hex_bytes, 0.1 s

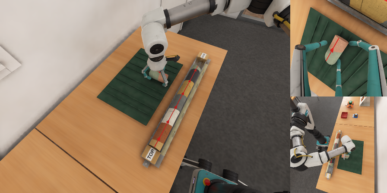R 68 562 450, 14 96 24, -49 27 -83, 85, tips 0 -52 200, 41 24 200, -41 24 200. Base. Camera 584, -1 86 51, 100 1 0

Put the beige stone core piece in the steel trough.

8067FD8026F08117FC839800800800800800800800800800800800800
